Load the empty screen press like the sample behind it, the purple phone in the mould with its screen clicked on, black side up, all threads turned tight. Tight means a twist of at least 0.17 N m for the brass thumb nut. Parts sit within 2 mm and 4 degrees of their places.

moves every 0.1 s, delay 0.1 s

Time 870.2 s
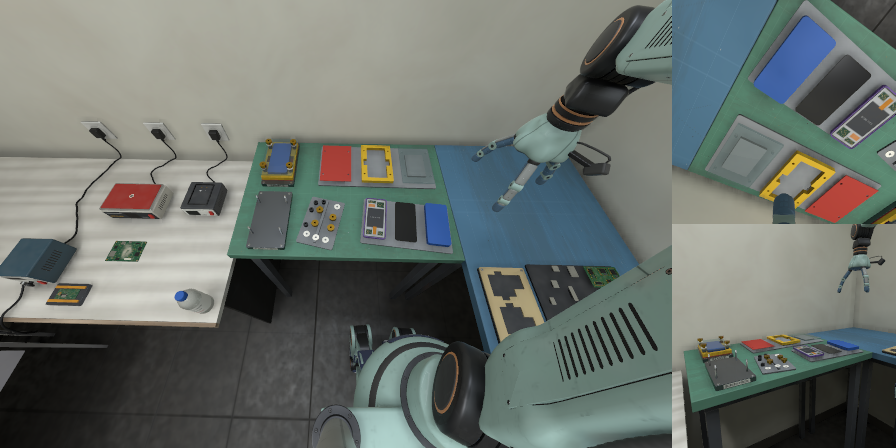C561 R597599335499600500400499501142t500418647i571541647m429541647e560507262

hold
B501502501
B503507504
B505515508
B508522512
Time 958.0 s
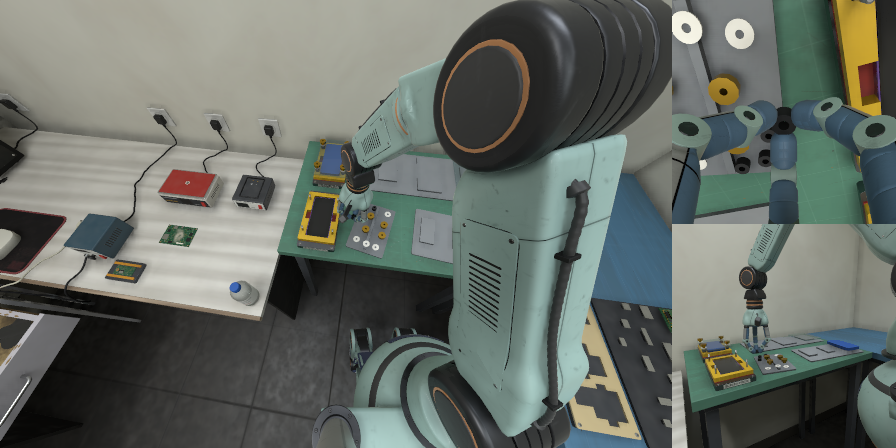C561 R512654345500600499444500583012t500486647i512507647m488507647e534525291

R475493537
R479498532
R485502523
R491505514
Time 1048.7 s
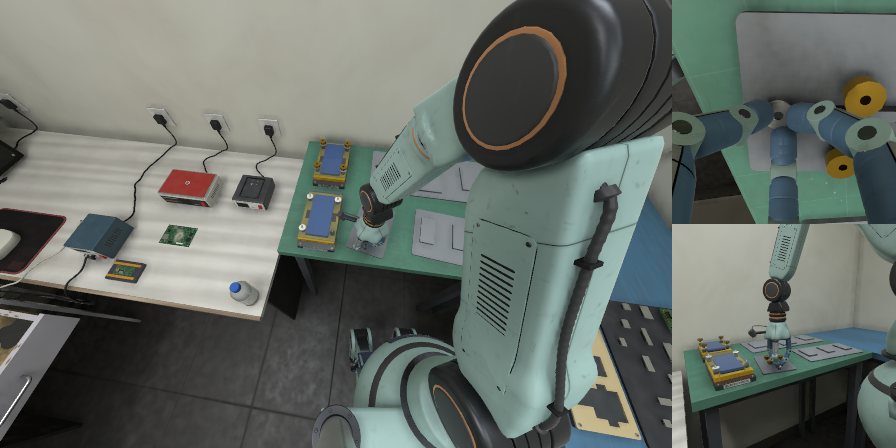C561 R524665324500600500577500564007t500484646i508504647m492504647e537523289

Rt500502499i497498498m504498498
Rt500503499i496498497m504498497
Rt500504499i496498497m505497497
hold
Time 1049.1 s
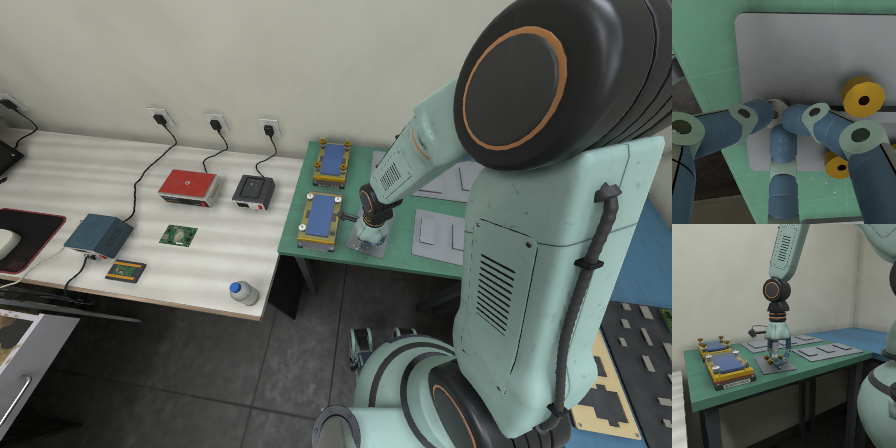C561 R524665324500600500577500564006t500484646i507504647m492504647e537523289

hold
hold
R500494500
R499487501
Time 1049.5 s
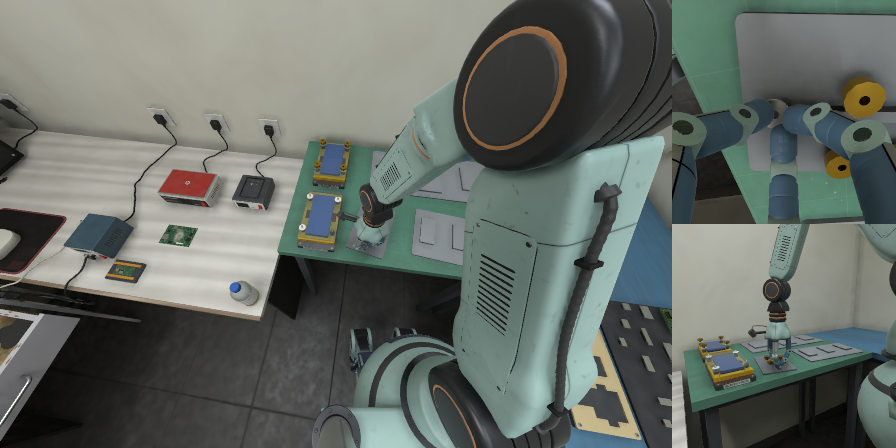C561 R524665324500600500577500564006t500484647i507504646m492504647e537523289

R495482502
R488480504
R473479508
R460482512499500500500
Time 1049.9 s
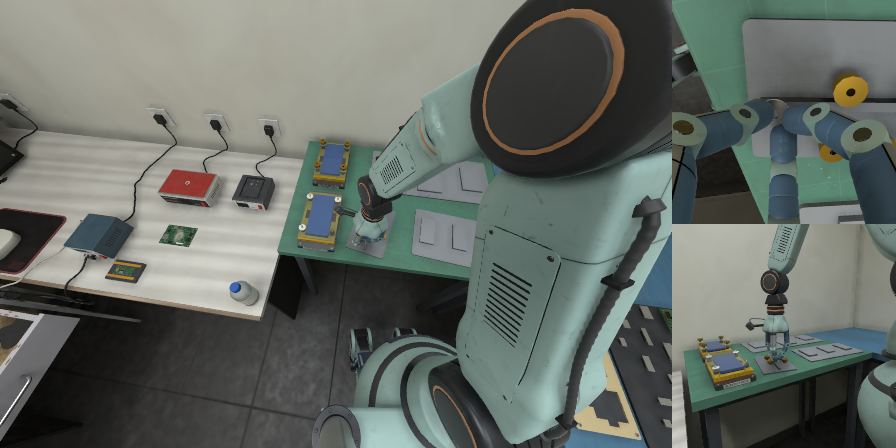C561 R521658325500600500577500564006t500484647i507504646m492504647e538519284

R453487514
R455492514
R466498511
R480503506
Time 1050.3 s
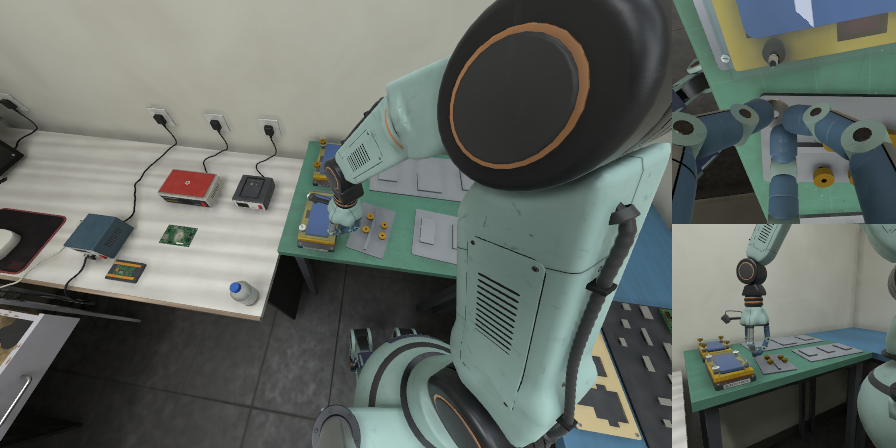C561 R501652331501600499577500564006t500484647i507504646m492504647e529522285

R491503503
hold
hold
hold
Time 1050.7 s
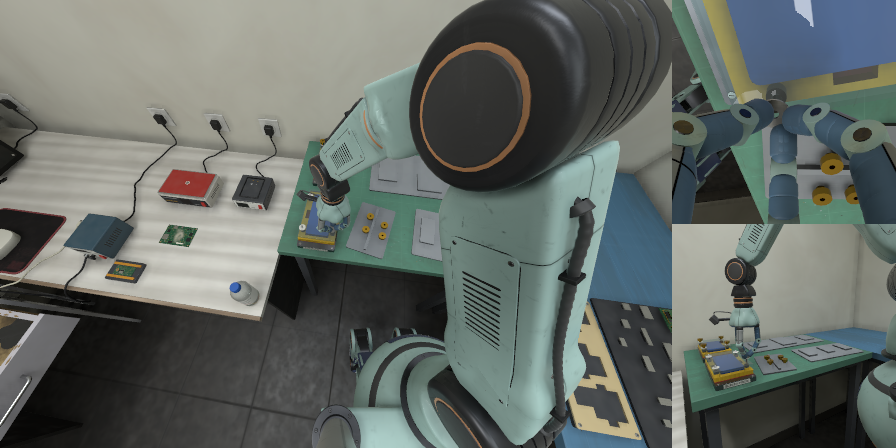C561 R497653332500600499577500564006t500484647i507504646m492504647e528523286

R500501500
R501502500
R501503500
hold
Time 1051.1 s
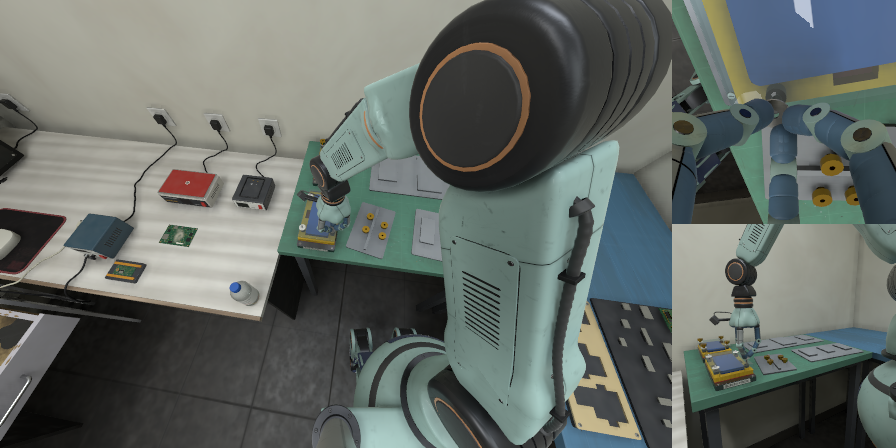C561 R497653332500600499577500564006t500484647i507504646m492504647e528523286

R500502500
R500503500
R500504500
R500503500
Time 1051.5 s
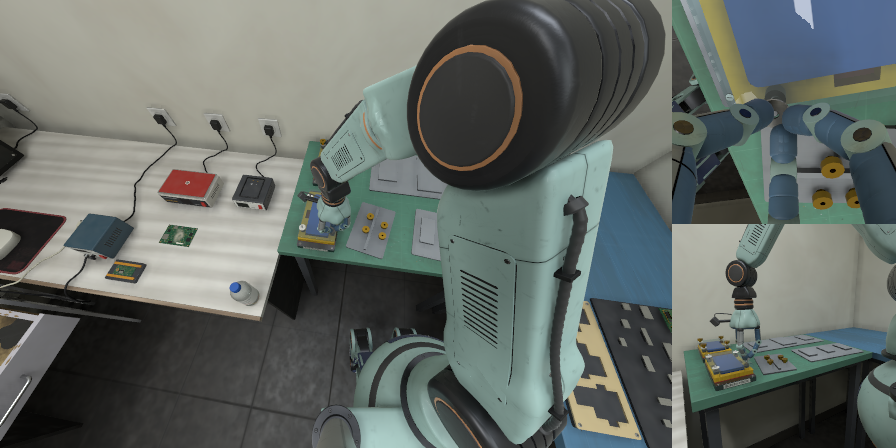C561 R497654332500600499577500564006t500484647i507504646m492504647e528523286

R500503500
R500503500
R500502500
R500502500
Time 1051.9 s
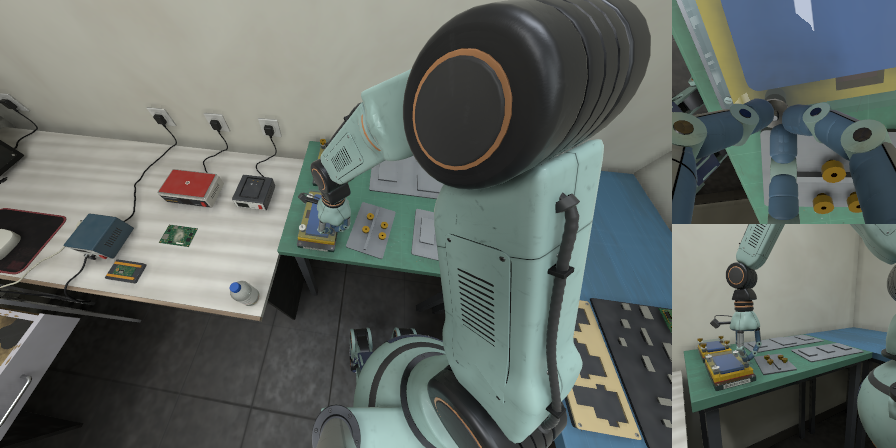C561 R497656332500600499577500564006t500484647i507504646m492504647e527524287

hold
hold
hold
Ri497498498m504498498
Rt500501499i502501499m499501499
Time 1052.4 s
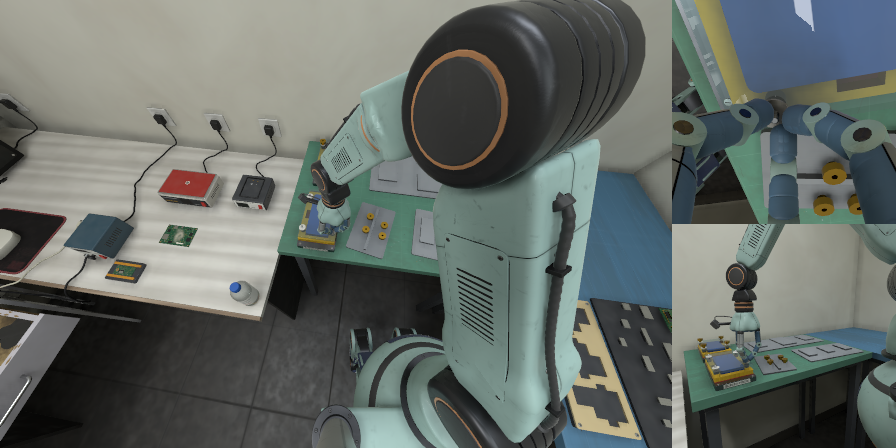C561 R497656332500600499577500564006t500484647i507504646m492504647e527524287

Rt500499500i507504500m493504500
Rt500498500i509505500m492505500
Rt500497500
Rm496503500
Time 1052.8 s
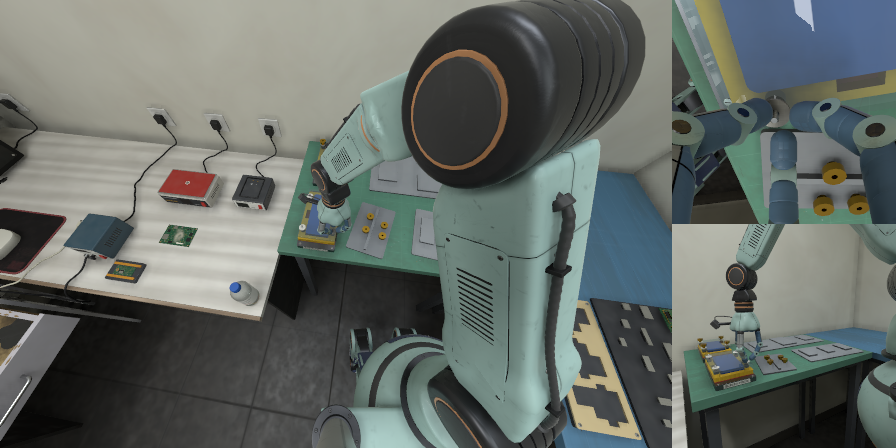C561 R497656332500600499577500564017t500482647i514508646m486508646e527524287

Rt500499500
hold
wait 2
R500493500500499500500t500495500i505503500m495503500
R502487500500497500500
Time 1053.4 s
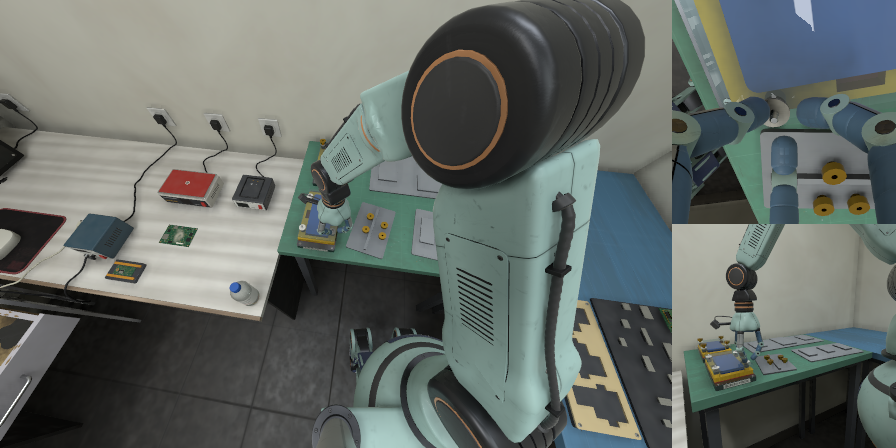C561 R497656332500600499577500564021t500481647i516509646m484509646e527524287

R507487501500489500500
R514491503500479500500
R521495505500468500500
R527498506500459500500
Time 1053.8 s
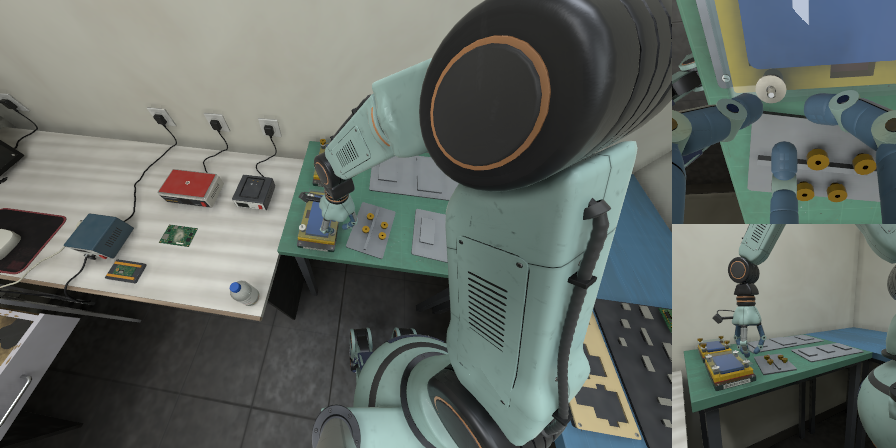C561 R500651333500600500564500576031t500476647i520512646m480512646e530521285

R531501506500454500500
R533503507500452500500
R533505507500452499500
R533506507500452499500
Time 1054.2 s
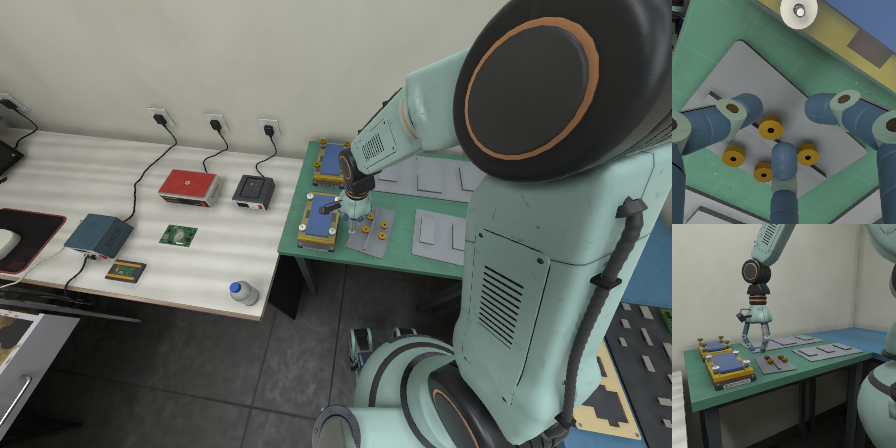C561 R515651336499600500495500600032t500476647i521512646m479512646e537520286

R534508507500452500500
R536509508500453500500
R536511508500458499500
R533512507500466499500
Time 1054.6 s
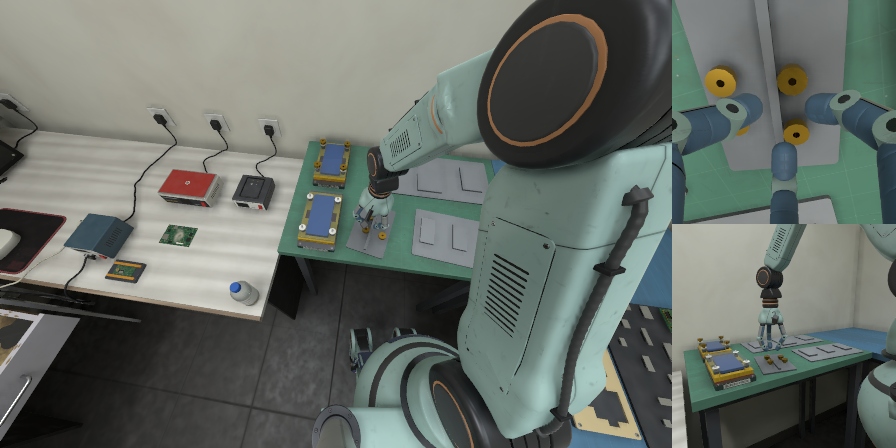C561 R529654339499600500438500578032t500476647i521512646m479512646e542521288

R524512505500479499500
R514510503500492499500
R506506501500498500500
hold
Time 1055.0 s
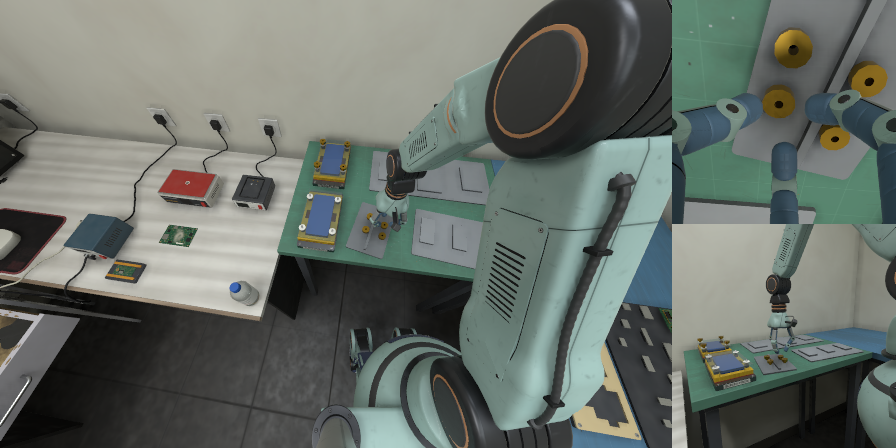C561 R539660341500600499415500553032t500476647i521512646m479512646e546524292

hold
hold
R500506500
R500512499
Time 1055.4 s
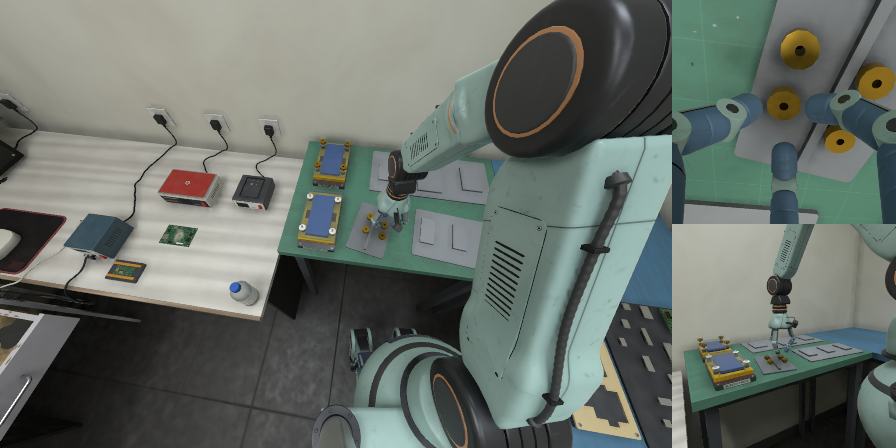C561 R540660341500600499415500553032t500476647i521512646m479512646e546525293

R500514500
R500512500
R500509500
R500506500
